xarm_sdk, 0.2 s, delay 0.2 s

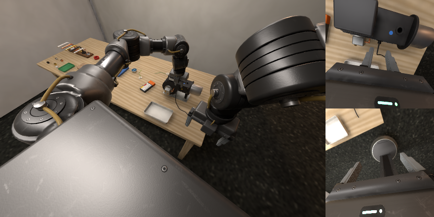R 316 18 345, 0 0 -100, 0 -100 0, 110. L 636 297 181, 24 4 -97, 15 -99 0, 33. Camera 107 43 711, 46 34 -82, 60 -80 0
right.set_servo_cartesian([315.6, 17.8, 345.0, -180.0, 0.0, 0.0])
right.set_gripper_position(850)
left.set_servo_cartesian([636.1, 296.9, 181.4, -179.8, -14.0, 8.4])
left.set_gripper_position(258)

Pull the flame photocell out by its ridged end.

right.set_servo_cartesian([316.3, 18.3, 345.1, -180.0, 0.0, 0.0])
left.set_servo_cartesian([648.8, 300.8, 129.4, -180.0, -14.2, 8.1])
